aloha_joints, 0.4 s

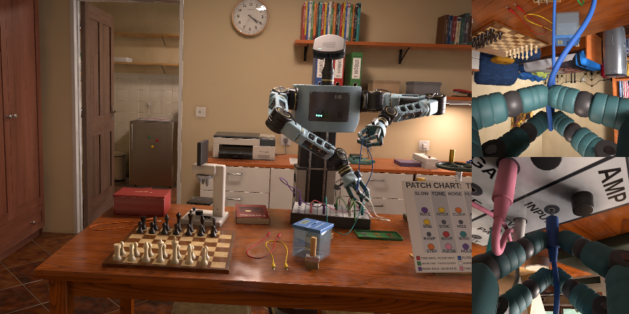R joints 74 13 -118 95 23 -41 -14, 451 93 857, 46 46 -76, -71 70 -1, 5, tips 18 -8 131, 19 13 131, -19 5 130, -19 -5 130. L joints 94 68 -107 137 -144 31 144, 466 74 1104, 61 -61 -50, 71 71 0, 0, tips 19 4 109, 19 -7 110, -19 -6 129, -19 7 129. Torso joints 780. Base. Camera 2339 -552 1319, -99 5 -15, 4 100 3
[1.647, 1.181, -1.859, 2.394, -2.509, 0.539, 2.522, 0.00, 0.019, 0.004, 0.109, 0.019, -0.007, 0.110, -0.019, -0.006, 0.129, -0.019, 0.007, 0.129, 1.287, 0.222, -2.054, 1.655, 0.401, -0.713, -0.244, 0.04, 0.018, -0.008, 0.131, 0.019, 0.013, 0.131, -0.019, 0.005, 0.130, -0.019, -0.005, 0.130, 0.780, 0.000, 0.000, 0.000]

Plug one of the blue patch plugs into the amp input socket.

[1.633, 1.180, -1.859, 2.389, -2.527, 0.534, 2.527, 0.00, 0.019, -0.010, 0.097, 0.019, 0.014, 0.088, -0.019, -0.003, 0.128, -0.019, 0.003, 0.128, 1.270, 0.219, -2.056, 1.634, 0.385, -0.702, -0.241, 0.00, 0.018, 0.019, 0.113, 0.019, -0.026, 0.103, -0.019, -0.030, 0.102, -0.019, 0.030, 0.102, 0.779, 0.000, 0.000, 0.000]
